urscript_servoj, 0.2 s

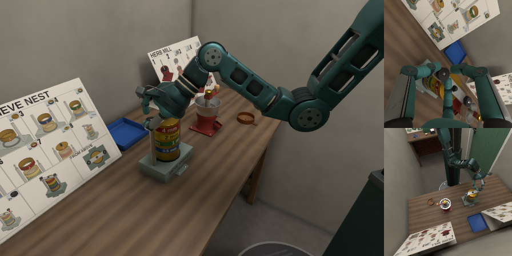R joints -65 16 106 21 -85 79, 308 474 226, 57 46 -68, 80 -49 34, 28, tips 0 -25 151, 13 7 148, -23 13 152. Torso joints 762. Base. Camera -283 537 577, 79 -26 -55, -28 -96 3
servoj([-1.1395, 0.2753, 1.8583, 0.3619, -1.4811, 1.3805])
rq_move(207)
set_thumb([0.000, -0.025, 0.151])
set_index([0.013, 0.007, 0.148])
set_middle([-0.023, 0.013, 0.152])
set_torso([0.762])
set_base([0.000, 0.000, 0.0000])

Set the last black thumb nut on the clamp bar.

servoj([-1.1539, 0.3055, 1.8519, 0.3357, -1.4848, 1.5596])
rq_move(160)
set_thumb([0.000, -0.039, 0.152])
set_index([0.031, 0.018, 0.152])
set_middle([-0.036, 0.021, 0.152])
